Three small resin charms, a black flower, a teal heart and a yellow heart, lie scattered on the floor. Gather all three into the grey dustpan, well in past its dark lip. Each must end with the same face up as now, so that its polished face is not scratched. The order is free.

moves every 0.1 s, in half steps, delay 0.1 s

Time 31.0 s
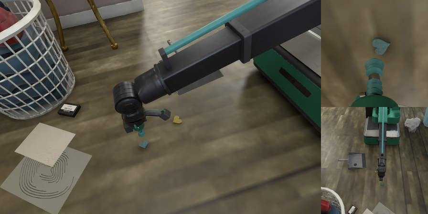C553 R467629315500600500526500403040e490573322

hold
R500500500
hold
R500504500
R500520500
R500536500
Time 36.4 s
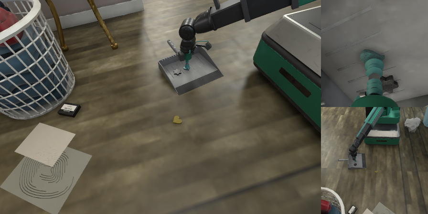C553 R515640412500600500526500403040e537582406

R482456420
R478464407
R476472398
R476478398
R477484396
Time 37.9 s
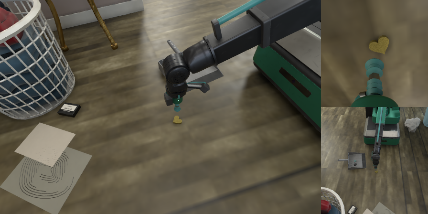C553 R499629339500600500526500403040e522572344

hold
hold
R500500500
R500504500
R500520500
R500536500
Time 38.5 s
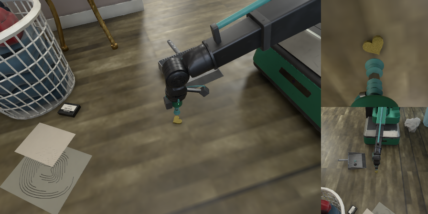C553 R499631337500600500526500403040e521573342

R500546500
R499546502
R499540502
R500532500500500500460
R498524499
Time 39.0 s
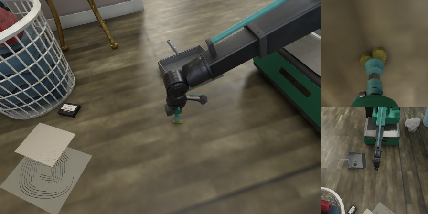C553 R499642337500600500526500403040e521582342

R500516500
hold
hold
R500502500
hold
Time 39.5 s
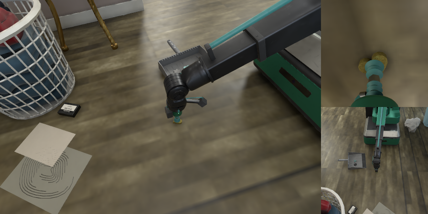C553 R498645337500600500526500403000e521585342

R500500500
R501490503
R503476509
R510464528
R517456550
R527456572
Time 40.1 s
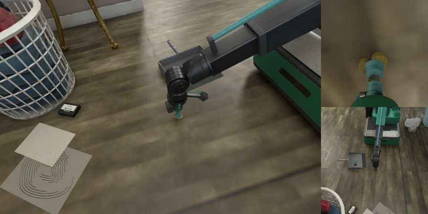C553 R500639342500600500526500403000e522582344

R534460591
R540466603
R541474608
R539482605
R537486605
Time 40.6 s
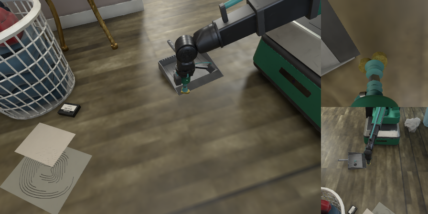C553 R509630366500600499526499403000e531572365

R540490610
R539496607
R539504607
R539510605
R541520608
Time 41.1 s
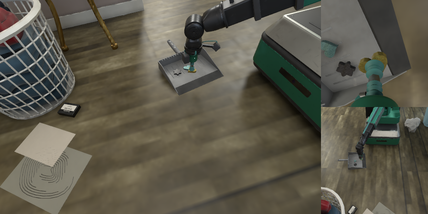C553 R520629395500600499526499403000e541570389

R537528600
R529538585
R523544564
R516544543
R509540524
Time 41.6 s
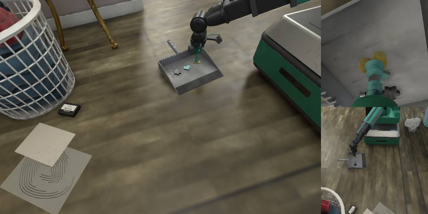C553 R528638418500600499526500403000e548577409

R503530509
R501518503500500500530
R500508500
R500504500
hold
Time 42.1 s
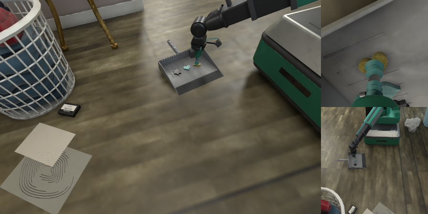C553 R529644419500600500526500404040e549583411

hold
hold
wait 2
R500486500
R500468500
R501450498
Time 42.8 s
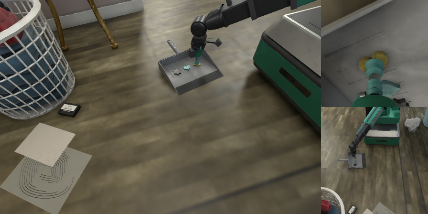C553 R529642419500600500526500404040e549583411

R503438499
R507434498
R509434497
R517436493
R522440490
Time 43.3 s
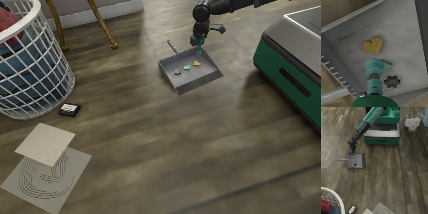C553 R530626419500600500526500404040e551569411

R532448487
R533458488
R522476490
R508492496
hold
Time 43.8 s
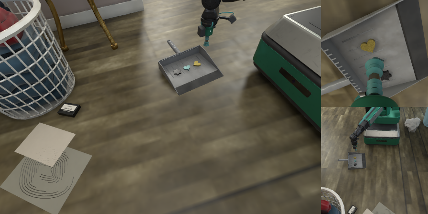C553 R537615416500600500526500404040e558558408

hold
hold
hold
hold
hold
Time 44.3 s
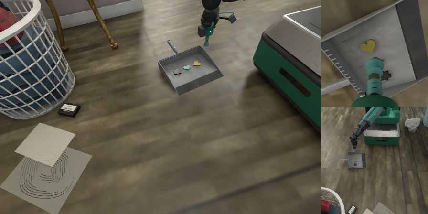C553 R537615416500600500526500403040e559558408

hold
hold
hold
hold
hold
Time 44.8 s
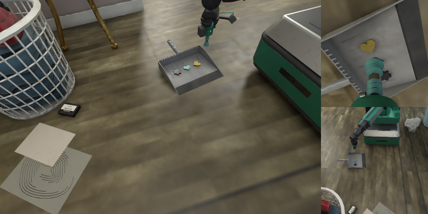C553 R537615416500600500526500403040e559558408

done
